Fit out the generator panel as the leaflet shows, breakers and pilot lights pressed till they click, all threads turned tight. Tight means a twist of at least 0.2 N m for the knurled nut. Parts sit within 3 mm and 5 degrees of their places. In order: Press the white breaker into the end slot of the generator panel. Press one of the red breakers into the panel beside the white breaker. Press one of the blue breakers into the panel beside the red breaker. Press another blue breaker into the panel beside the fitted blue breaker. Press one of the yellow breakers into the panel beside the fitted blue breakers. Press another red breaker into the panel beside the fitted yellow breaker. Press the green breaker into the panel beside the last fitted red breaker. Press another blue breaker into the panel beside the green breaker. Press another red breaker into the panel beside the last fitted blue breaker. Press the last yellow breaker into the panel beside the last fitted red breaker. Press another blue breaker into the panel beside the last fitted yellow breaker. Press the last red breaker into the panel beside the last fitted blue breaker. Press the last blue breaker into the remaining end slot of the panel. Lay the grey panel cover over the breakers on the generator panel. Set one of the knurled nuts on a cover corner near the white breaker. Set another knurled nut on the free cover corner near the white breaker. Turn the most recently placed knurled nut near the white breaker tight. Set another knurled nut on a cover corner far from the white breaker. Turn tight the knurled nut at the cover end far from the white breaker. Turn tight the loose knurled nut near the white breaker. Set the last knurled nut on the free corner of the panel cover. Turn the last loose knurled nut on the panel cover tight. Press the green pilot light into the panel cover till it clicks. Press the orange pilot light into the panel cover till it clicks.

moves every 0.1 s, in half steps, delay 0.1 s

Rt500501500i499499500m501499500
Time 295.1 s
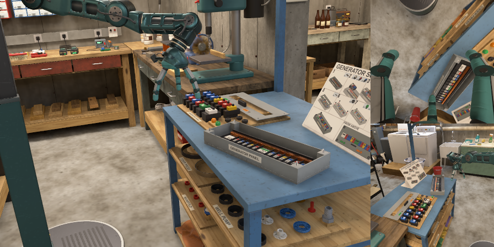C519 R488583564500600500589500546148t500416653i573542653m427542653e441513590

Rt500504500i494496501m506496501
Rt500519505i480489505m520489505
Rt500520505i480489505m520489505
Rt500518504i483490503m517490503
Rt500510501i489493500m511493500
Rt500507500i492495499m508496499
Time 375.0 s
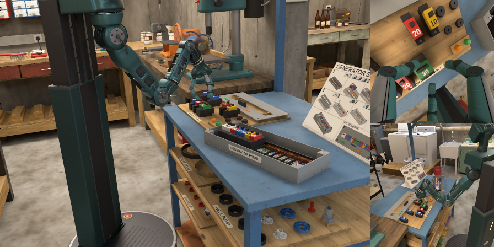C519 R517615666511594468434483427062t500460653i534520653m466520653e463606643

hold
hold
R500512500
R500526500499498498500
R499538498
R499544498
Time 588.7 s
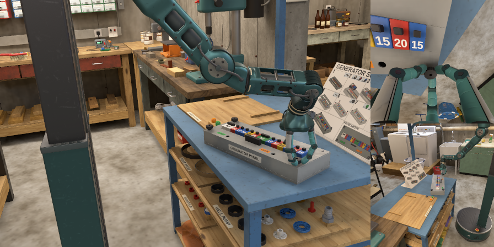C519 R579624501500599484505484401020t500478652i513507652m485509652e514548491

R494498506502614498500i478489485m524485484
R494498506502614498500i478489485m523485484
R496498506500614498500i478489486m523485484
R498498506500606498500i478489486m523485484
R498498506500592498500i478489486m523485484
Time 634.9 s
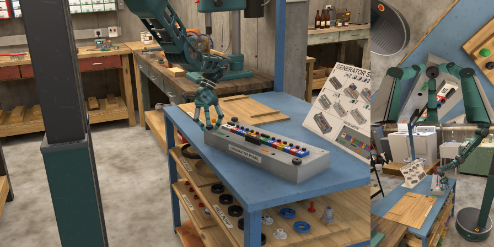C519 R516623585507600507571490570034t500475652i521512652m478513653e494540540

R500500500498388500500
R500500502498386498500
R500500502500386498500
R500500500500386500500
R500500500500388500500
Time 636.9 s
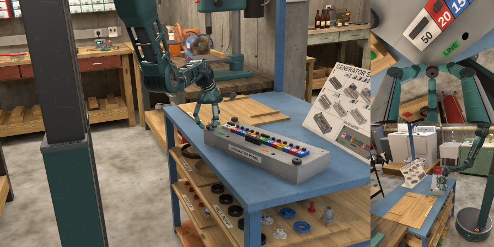C519 R516623586495600493440491420034t500475652i522513652m478513653e479558517

R500500498500502500500t500502500i498499500m503498499
R500500498500506500500t500504500i496498500m505497499
R500502498500510500500m505497500
R500500500500516500500t500504500i496498500m504498500
R500500500500534500500t500499500i496498500m504498500
R500500500500554500500i496498500m500500499
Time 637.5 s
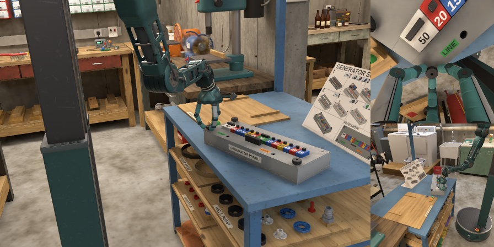C519 R517623586494600494433491427025t500478652i518510653m483510653e479558518

R500500498498580500500t500504499i496498498m505497498
R500500498498602500500t500512496i487493493m514492493
R500500500500612500500t500518492i480488487m522487487
R500500500500614500500t500519491i478488486m524486485
R500500498500614500500
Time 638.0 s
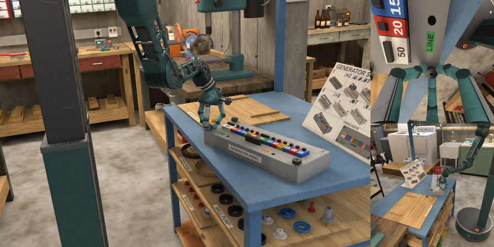C519 R516624585491600500400491499020t500480652i515509651m484509652e480554526

R500498498498616500500
R500498498498616500500
R500500498498614500500t500518491
R500498498500614502500
R500498496500614502500
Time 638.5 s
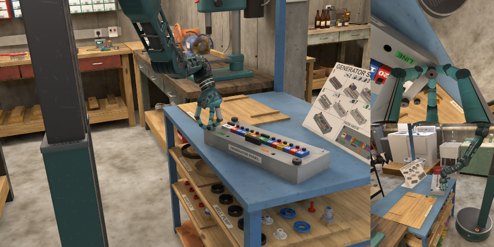C519 R516624586496600508448491585020t500480652i515508651m484509652e486545538

R500498496500614502500
R498498496500614502500
R498498496500616502500
R498498496500614502500
R498498496500614502500
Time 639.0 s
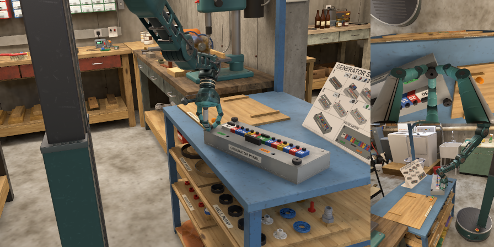C519 R517624586505600508546491588020t500480652i515509651m484509652e494539542

R498498498500614502500
R498498498502616500500
R496498498502616500500i479489487m524487485
R496498498502616500500
R496498498502614500500
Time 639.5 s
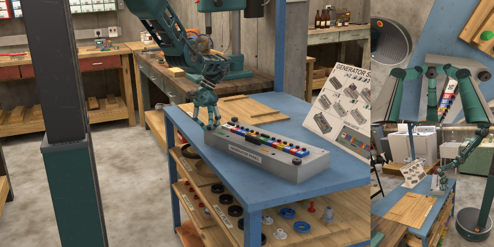C519 R517624586510600499599490507020t500480652i515509652m485509652e494546533

R496498500502614500500
R498498500504616500500
R498498500504616498500
R498498500502616498500
R498498500502614498500
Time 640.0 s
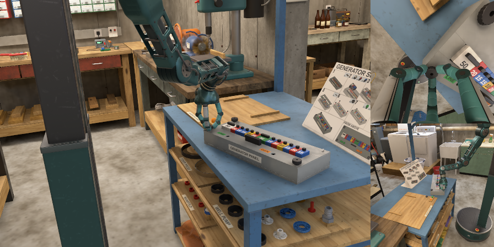C519 R517624585505600491557490419020t500480652i515509652m485509652e486555521

R498498500502614498500
R498498500502606498500
R498498502502590496500i479489487m523488485
R500498502502556496500i479489488m523488485
Ri479489487m523488485
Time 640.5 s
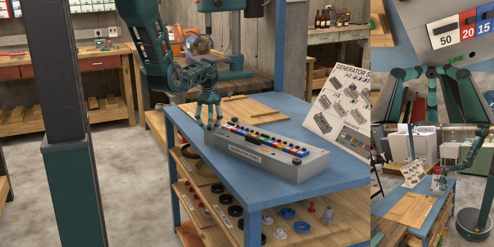C519 R517624585497599491471490405020t500480652i515509652m485509652e481558517

Ri479489488m524488485
Rt500513494i486493492m517492490
Rt500510496i489495495m513494493
R500498502500492500500t500503499i496498499m505498498
R498498502500480500500t500499500i500500499m501500500
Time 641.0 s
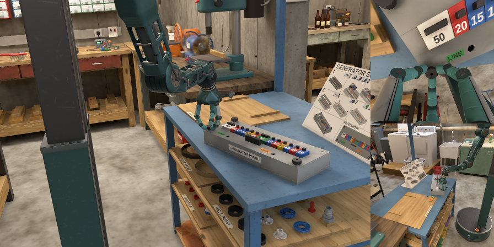C519 R517624585497600491468491406021t500480652i516509652m484509652e480558517

R498498502500460500500i501500500m499500500
R498498502500438500500t500499499i501500499m499501499
R500498500500414500500t500498499i501500499m498501499
R500500498500398500500t500497500i501501499m497502500
R500500500502388500500t500498500m498501500
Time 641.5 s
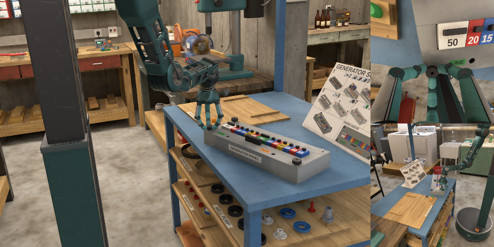C519 R516623585502600491520490402027t500477651i519511652m482510651e484556519

R500500500500386502500t500501500
R502498502500386502500
R502498500500386500500
R500500498500386500500t500500501i501501500m498501500
R498500500500386500500t500499501
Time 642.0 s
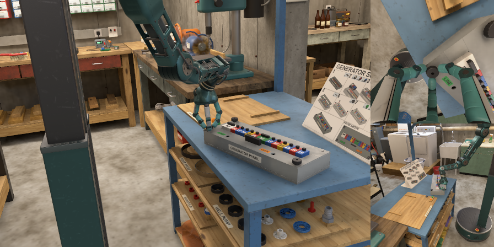C519 R516623585509600497594490466029t500477651i520511652m481511652e492549529

R500500500498388500500t500498501i502501501m498501501
R500500500498388500500m498501501
R500498500498386502500
R500498498500386502500
R500498500500386500500
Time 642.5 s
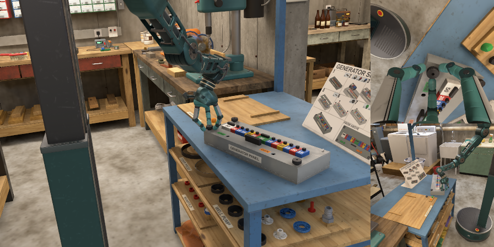C519 R516623585507600506577491563033t500475653i522512652m478513652e495540541

R500500498500388498500
R500500500500388498500
R500500500500388500500
R500500502498386500500
R500500502500386498500
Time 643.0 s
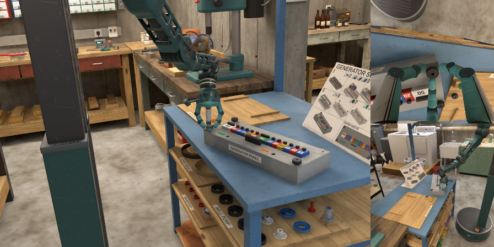C519 R517623585498600510488490599033t500475653i522512653m478513653e488543541

R500500500500386498500
R500500498500386500500
R500500500500386500500
R500502500500388498500
R500500500502388498500
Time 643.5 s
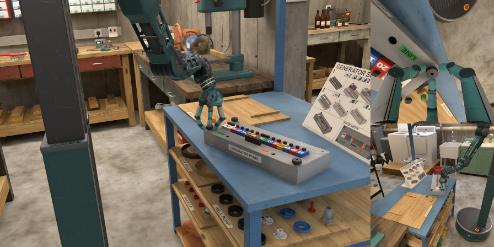C519 R517623585491600503409491541033t500475653i522512653m478513653e481552529

R498500500502388500500
R498500500500386500500
R500500500500388500500
R502500500502396500500
R502500500502410500500
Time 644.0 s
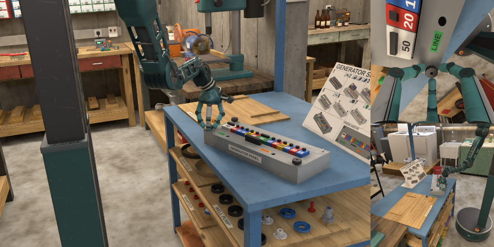C519 R516623586492600494417490445033t500475653i522512653m478513653e479557519

R502500500502446500500
R500500500502480500500
R500500500500496500500
hold
hold
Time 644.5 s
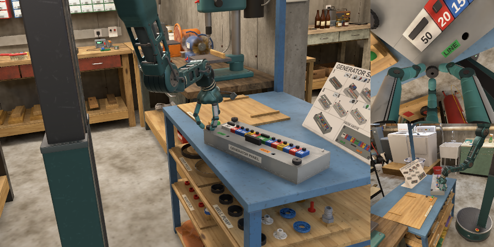C519 R517623586495600493440491420033t500475653i522512653m478513653e479558517

R500502498500502500500t500503500i498499500m503499500
R500502498500506500500t500505500i496497500m504497500
R500502498500510500500t500505500
R500500500500516500500t500505500i495497500m505497500
R500500500500534500500t500500499i495497500m505497500
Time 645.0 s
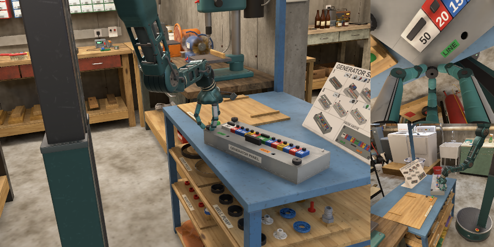C519 R517624586494600493436491424025t500479653i518510653m482510653e479558517

R498500498500554500500t500502499i499499499m501499499
R498500498500580500500t500509496i491495495m509495495
R500500498498600500500t500517492i482490489m517490489
R500500498498612500500t500522489i477486485m523487485
R500498498500616500500i478487486
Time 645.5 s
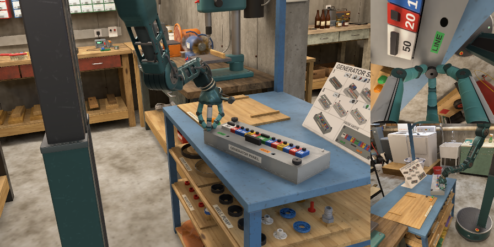C519 R517624585491600498403491478021t500480652i515509652m484509652e479555524

R500498498500616500500
R500498498498614500500t500520490
R498498498498614500500
R498498498500614500500
R498498498500614502500
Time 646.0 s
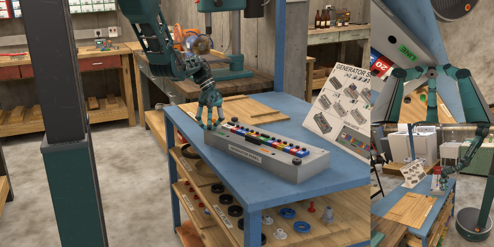C519 R516624586494600507432491573020t500481652i515509652m484509652e484547536

R498498498500614502500
R498498498500614502500
R498498498498614502500
R498498498500614502500
R498498498500614500500
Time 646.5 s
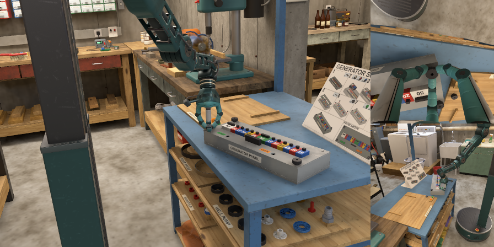C519 R517624586503600509527491596020t500481652i515509652m484509652e493539543

R498496498500614500500
R498498498500614500500
R498498498502614500500i478486486m522486486
R498498498502614500500i478486486m522486486
R498498500502614500500m522486486
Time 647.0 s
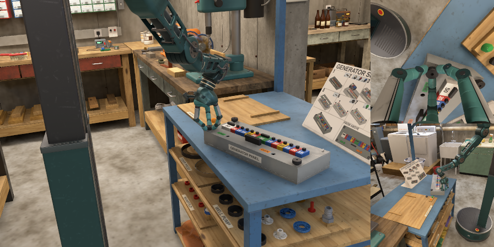C519 R517624586509600501596491527020t500481652i516509652m484509652e494544535

R498498500502614500500m522486486
R498498500502614498500m522486486
R498498500502616498500i478486485m522486486
R498496500502616498500i478486485m522486486
R500496500502616498500i478486485m522486486
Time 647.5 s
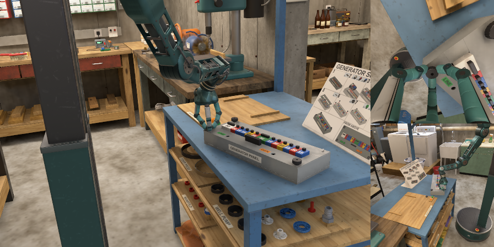C519 R517624586506600492573490432020t500481652i516509652m485509652e488553523

R500498500502614498500i478486485m521486486
R500498498502612496500i478486485m521486486
R500496498502606496500i478486486m521486486
R500496500502592496500i478486485m521486486
R500496500502556496500i478486485m521486486
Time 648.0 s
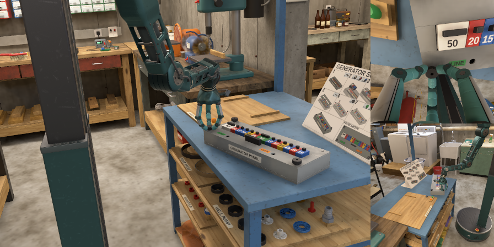C519 R517624585497600491483490402020t500481652i515509652m485509652e481557517

Ri478486485m521486486
R500496500500504498500i478486485m521486486
Ri478486485m521486486
Ri478486485m521486486
R498496500500498498500t500515493i483489490m516489490
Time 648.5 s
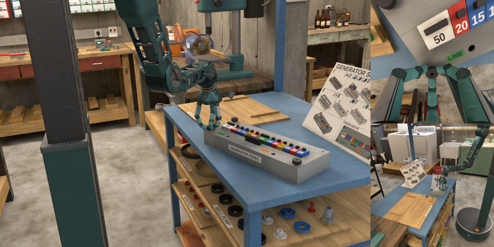C519 R517624585496600491467490406020t500481652i515509652m485509652e480558517

R498496500500490498500t500505498i494496497m506496497
R498496500500478498500t500499500i501500500m499500500
R500496500502458498500t500499500m499501500
R500498500502438498500t500499500i501501500m498501500
R500498500500414498500t500499500i501501500m498501500
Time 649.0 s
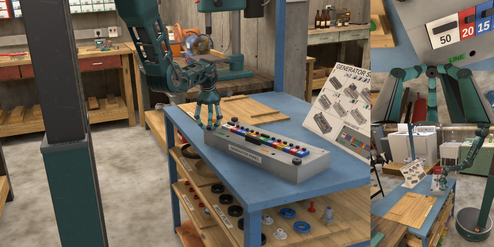C519 R516624585499600491494491401025t500478653i518510653m483510652e482557517

R500498500500396500500t500497499i503502499m497502500
R502498502500388500500
R502500502502386500500t500499499
R500500500502386500500i501501500m498501500
R500498500500386500500t500500501
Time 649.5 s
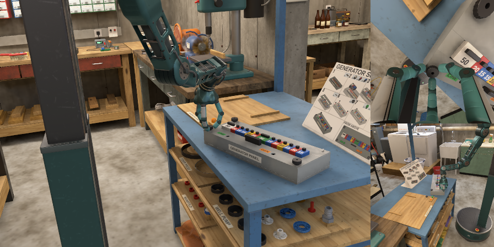C519 R516624585508600495579491439031t500475652i521512652m480512652e489552524

R500498500500386500500
R500498500498388500500i501501501
R500500498498388500500
R502500500498386500500
R500500500500386502500m499500500
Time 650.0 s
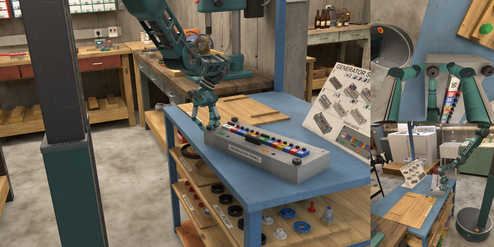C519 R516624585509600503593490536033t500475653i522513653m479512652e494543537

R500498500500386502500
R500498500500386500500
R500498500500388498500
R500500500498388498500
R500500500498386500500
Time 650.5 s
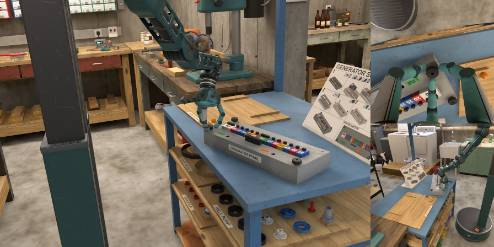C519 R517623585502600509518490598034t500475653i522513653m478513652e491540542

R500500500500386500500
R500500500500386500500
R500500500500388498500
R500500500500388498500
R498502500500386500500
